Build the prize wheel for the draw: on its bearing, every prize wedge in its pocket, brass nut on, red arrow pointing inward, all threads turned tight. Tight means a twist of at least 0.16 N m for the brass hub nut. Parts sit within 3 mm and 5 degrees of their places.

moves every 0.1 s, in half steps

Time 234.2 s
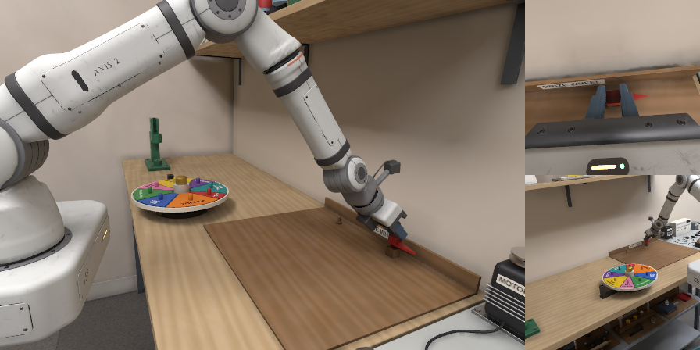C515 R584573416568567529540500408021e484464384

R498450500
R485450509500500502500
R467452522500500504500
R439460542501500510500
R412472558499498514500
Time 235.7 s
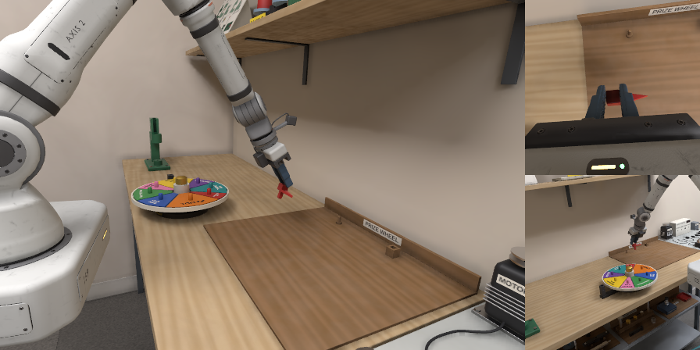C515 R519558460545587520540501408021e447438403

R394496569490500503500
R396494569492498501500
R398494569492498497500
R398494569494498494500
R399492571495498492500
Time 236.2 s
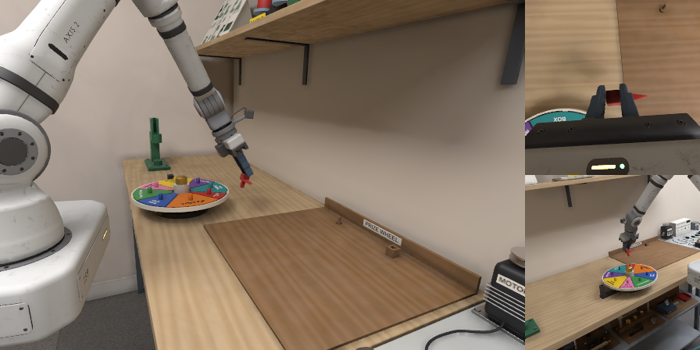C515 R491557478547587514541493409021e433437413

R399492571497498490500
R399492571499498488500
R399492573501498488500
R401492573503498488500
R401492573505498488500
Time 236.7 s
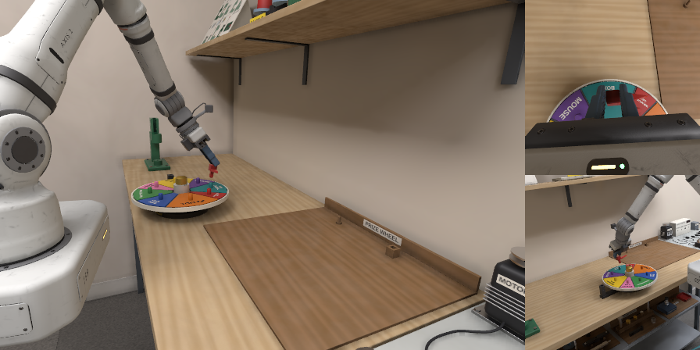C515 R464555497556581515541488410021e418439424

R399492575509498485500
R399496575511498485500
R399498575513496487500
R401502573513496489500
R406504568513498489500
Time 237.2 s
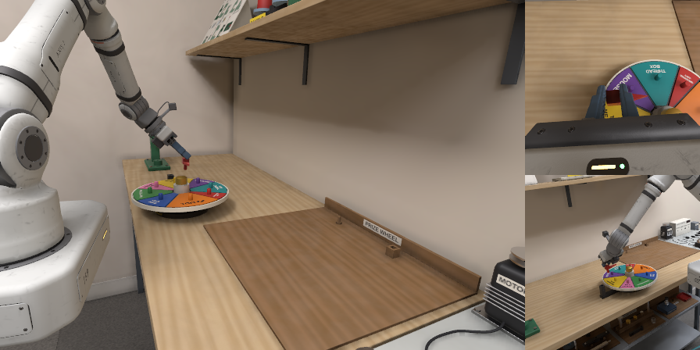C515 R437554517565572524542492409021e402447434

R418506562513498491500
R439504546512496493500
R458502531508498497500
R479502515
R494502504502500500500
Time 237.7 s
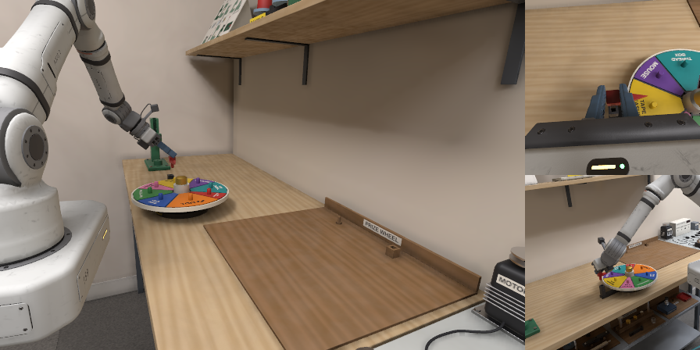C515 R425556526568567529542497409021e393453439

R502500500
hold
R500500500
R498504498
R498508498
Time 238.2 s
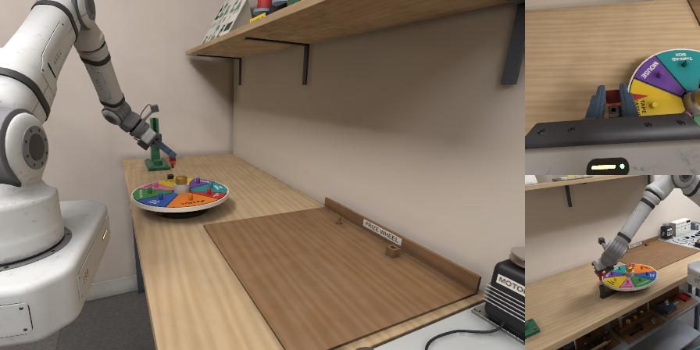C515 R425556526568567530542497409021e393453439

R496512498
R496512500
R496510498
R496510498
R496510498
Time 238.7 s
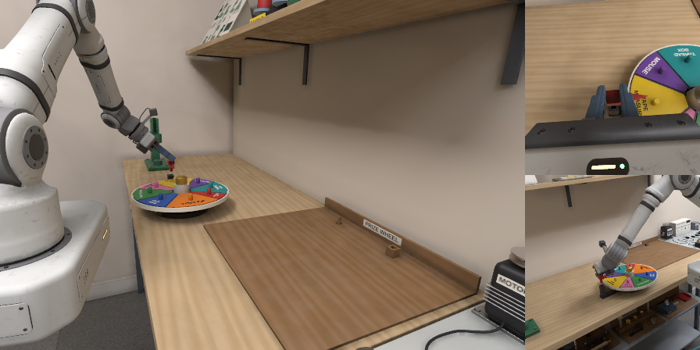C515 R424559526568567530542497409021e393455441

R496510500
R498512500
R498512500
R498512500
R498510500
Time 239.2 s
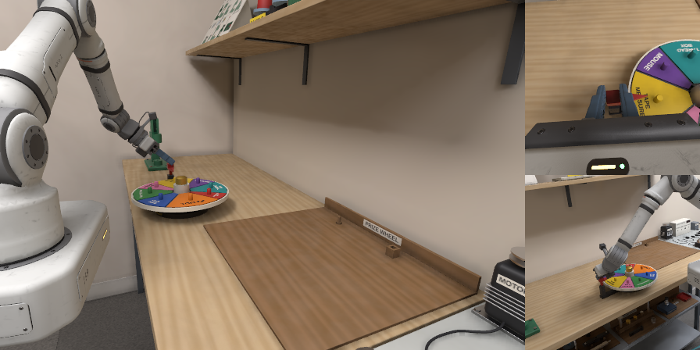C515 R423562526568567530542497409021e392457442

R500510500
R500510500
R500512500
R500512500
R500512500
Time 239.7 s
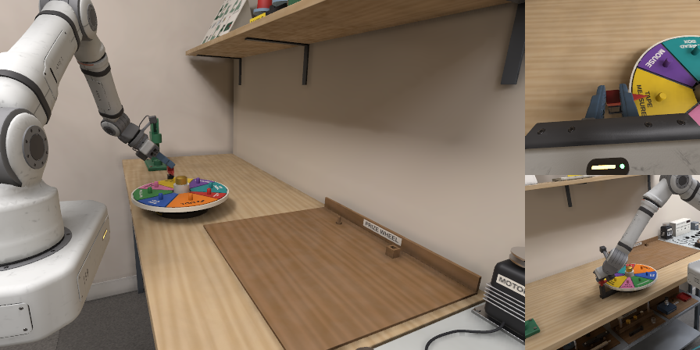C515 R423565526568567530542497409021e392458443

R500510500
R500510500500498500500
R500510500
R502512500
R500510500
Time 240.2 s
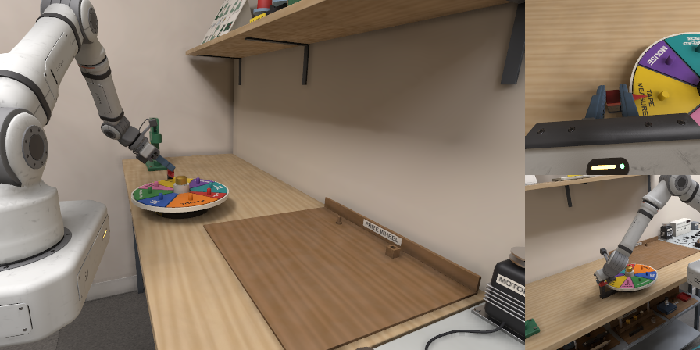C515 R423568526568567531543497410021e392460444

R500500500
hold
hold
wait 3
R500500500500500500515
hold
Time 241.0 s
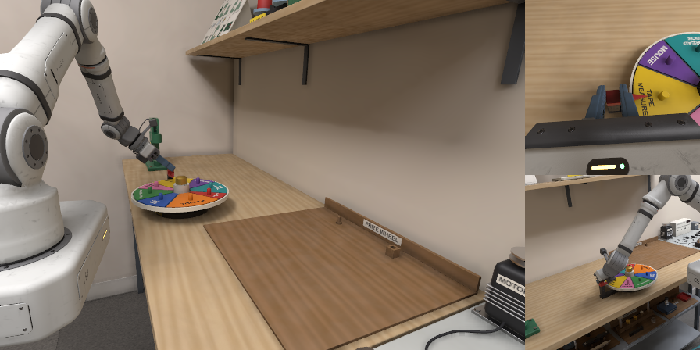C515 R423568526568567530543497410024e392460444

hold
hold
R500496500
R500480498
R498462498
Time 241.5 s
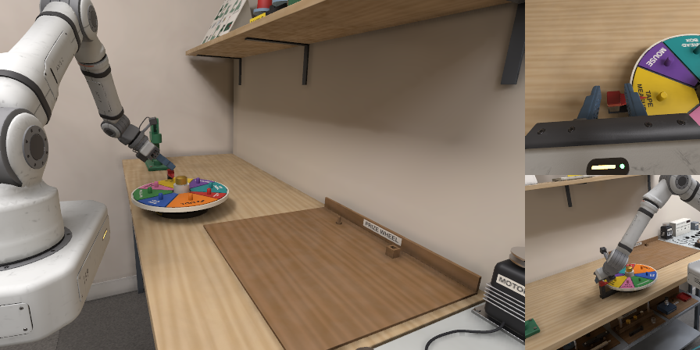C515 R423565526568567530543497410036e392459444

R490440495
R479426489
R467418482
R458424479
R465442480
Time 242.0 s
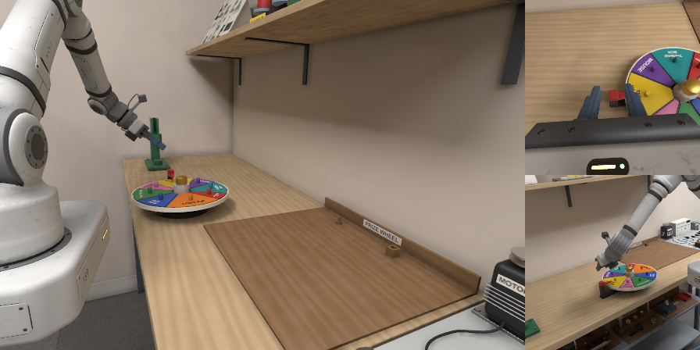C515 R416546522568567531543498410036e390448434

R475462488
R490482495
R496494498
hold
R500500500
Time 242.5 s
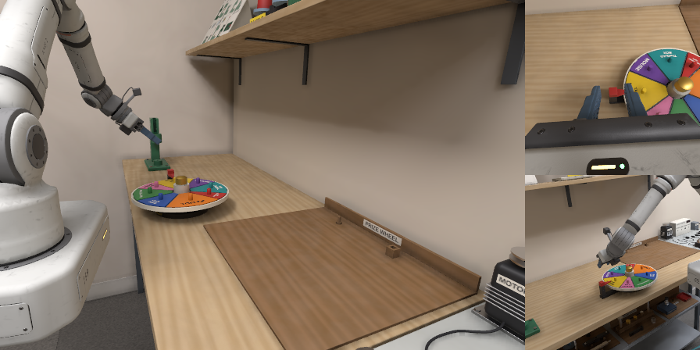C515 R413543521568567531543497410036e388445431

hold
hold
hold
hold
hold
